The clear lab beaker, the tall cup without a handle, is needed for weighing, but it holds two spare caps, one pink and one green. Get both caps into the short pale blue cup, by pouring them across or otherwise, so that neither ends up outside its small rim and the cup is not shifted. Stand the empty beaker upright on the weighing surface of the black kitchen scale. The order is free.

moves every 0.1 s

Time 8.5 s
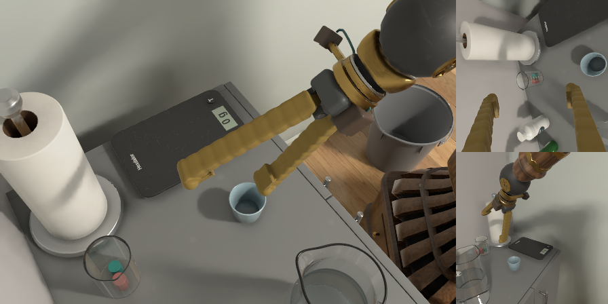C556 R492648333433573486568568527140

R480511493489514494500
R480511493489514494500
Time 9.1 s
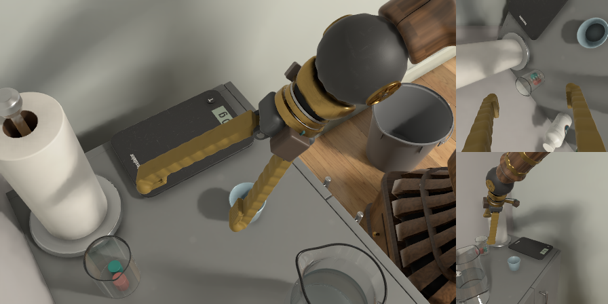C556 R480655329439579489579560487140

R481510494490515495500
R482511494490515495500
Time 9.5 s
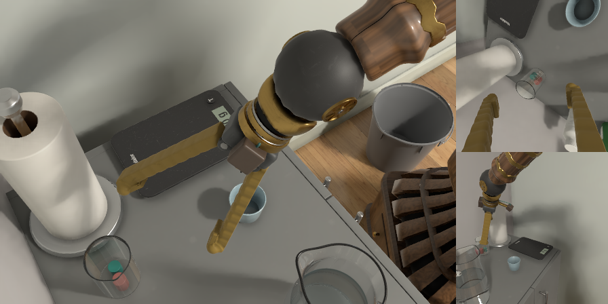C556 R472660326444582490578549461140

R484510495490515495500
R484510495491515495500
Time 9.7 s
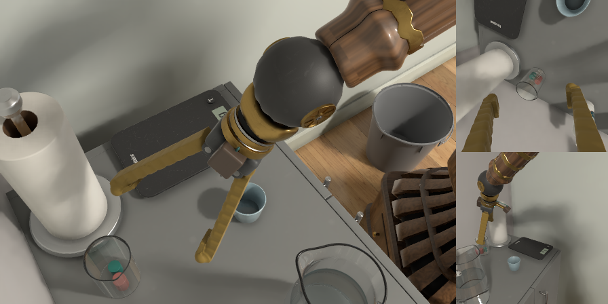C556 R468662325446584491575543449140

R485510495491516495500
R486511495491516496500
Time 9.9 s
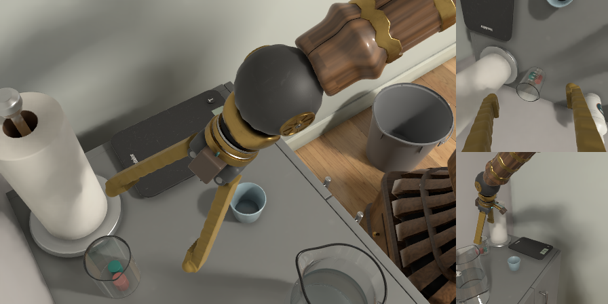C556 R465665324448585491569536438140

R486511495491516496500
R487511496491515495500
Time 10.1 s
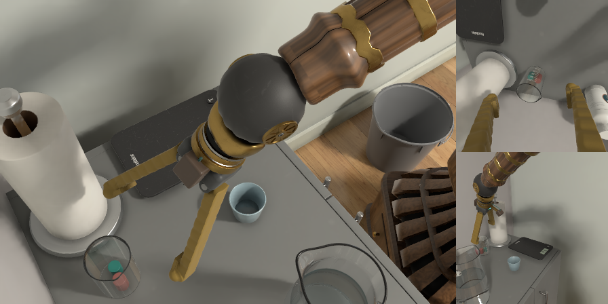C556 R462667323450586492562529428140

R488510497492515495500
R489510496492516495500
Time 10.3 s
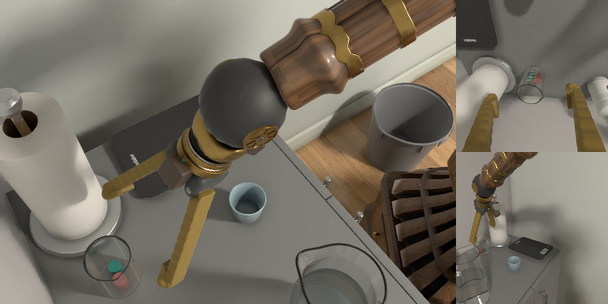C556 R460670322453588492555522419140

R490510496492517495500
R491510497492516495500
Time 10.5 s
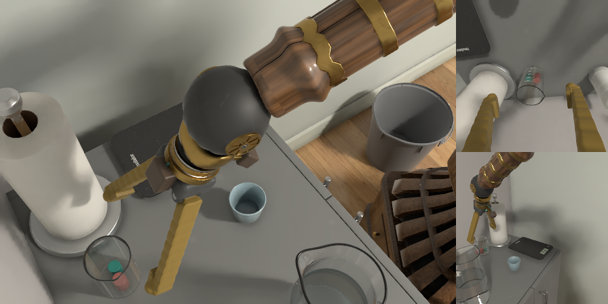C556 R458672321455589493545515412140

R492510498492516495500
R493510498493516495500
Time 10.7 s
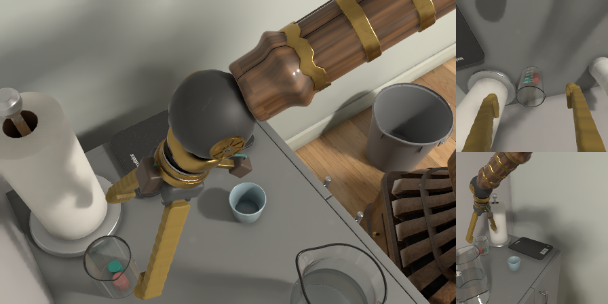C556 R456674321458591493534508406140

R494510499493516496500
R496507499494513497500
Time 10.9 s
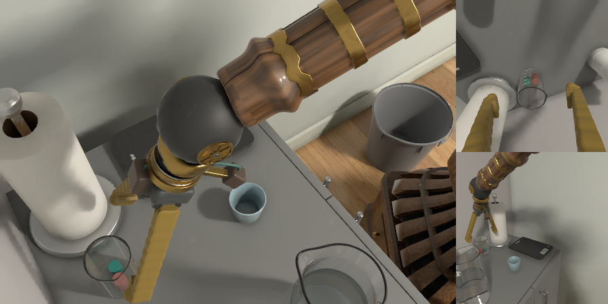C556 R455676321460591493523503403140

R497505499496509497500
hold
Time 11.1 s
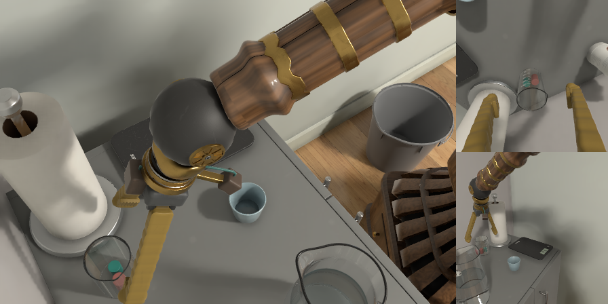C556 R454677320462592493518500402140

R500500500
R500499501500500500500
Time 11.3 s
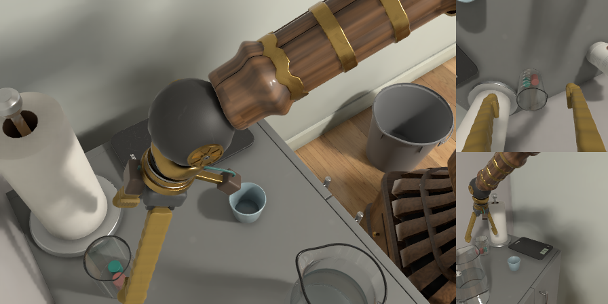C556 R454677320462592493518500402140

hold
R500500500
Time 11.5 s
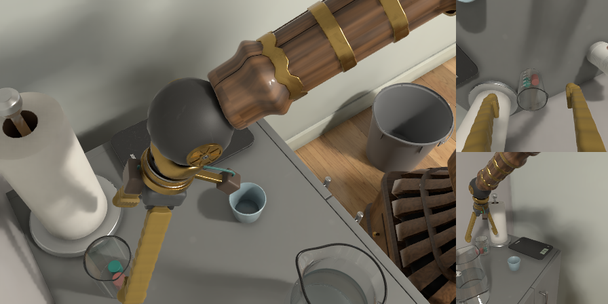C556 R454677321462592493518500402140

R498503500
R495507500
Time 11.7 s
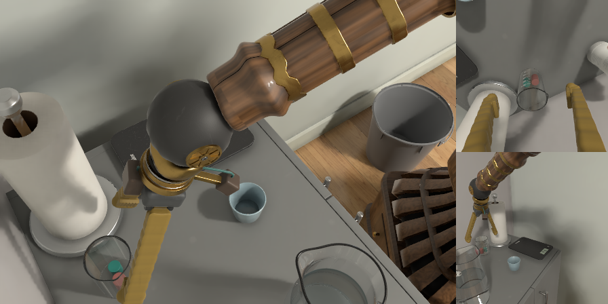C556 R454678320462592493518500402140

R490516500
R486526500
